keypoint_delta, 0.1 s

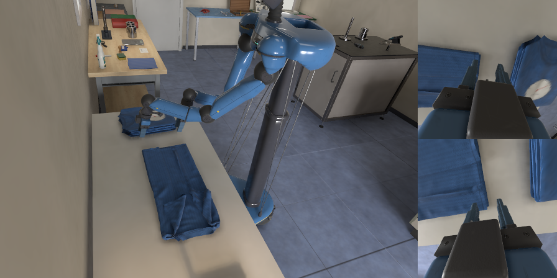R -91 925 1323, -24 97 -8, -34 0 94, 42. L -297 926 1247, -22 97 7, -32 -14 94, 43. Base. Camera 1061, 6 60 80, 99 -10 0

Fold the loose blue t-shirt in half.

R501500499499500500499499500 L501500499499499500499500500
